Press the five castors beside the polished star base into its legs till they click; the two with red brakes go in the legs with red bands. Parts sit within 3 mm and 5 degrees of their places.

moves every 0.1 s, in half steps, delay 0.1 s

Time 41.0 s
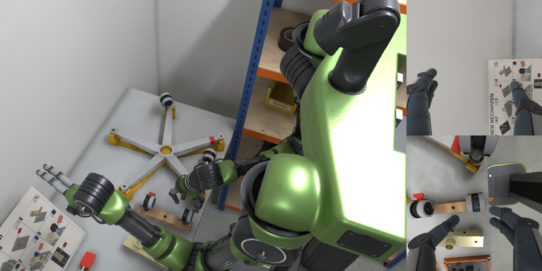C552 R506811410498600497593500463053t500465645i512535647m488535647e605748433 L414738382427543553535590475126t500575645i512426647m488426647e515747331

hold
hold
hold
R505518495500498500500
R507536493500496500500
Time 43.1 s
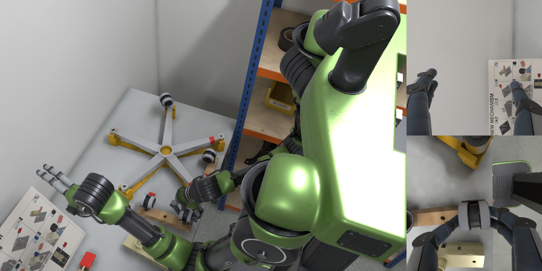C552 R507827409498600496594500465041t500472645i512530646m488530646e603749432 L414738382427543553535590475126t500575645i512426647m488426647e515747331

Rt500532485i500470490m500471490
Rt500532486
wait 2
R502478500
R502456502
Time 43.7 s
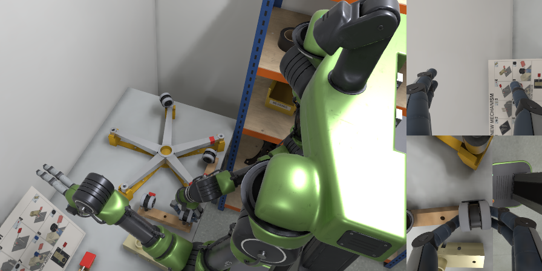C552 R507826409498600496594500465040t500473644i512530646m488530646e603749433 L414738382427543553535590475126t500575645i512426647m488426647e515747331

R502430502
R502412500
R502394500
R500380500
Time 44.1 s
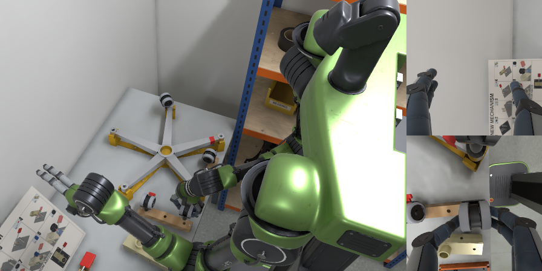C552 R507813409498600496594501465040t500473644i512530646m488530646e606748433 L414738382427543553535590475126t500575645i512426647m488426647e515747331

R485378505
R463386511500502498500
R430420520502506498500
R401456527502508498500
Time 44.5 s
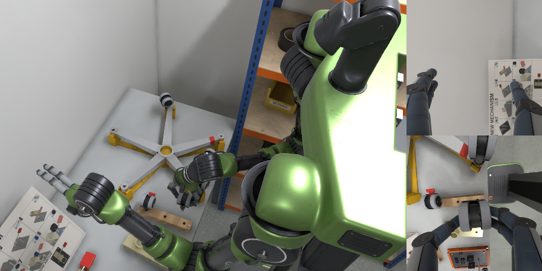C552 R501794411498600496593500464040t500473644i512530646m488530646e601749430 L414738382427543553535590475126t500575645i512426647m488426647e515747331

R380482533502508498500
R373492537502508498500
R373496537504510497500
R375496536504510497500
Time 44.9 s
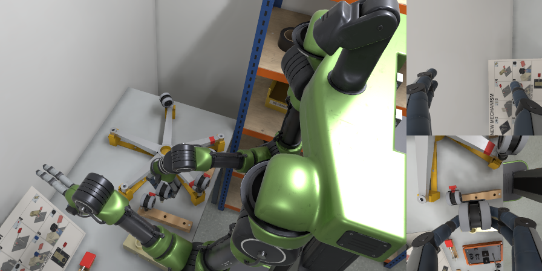C552 R480792417501600497591498459040t500473644i512530646m488530646e580752424 L414738382427543553535590475126t500575645i512426647m488426647e515747331

R377496536502510500500
R382498535502508500500
R400504531502508500500
R423512523t500531487m500470490
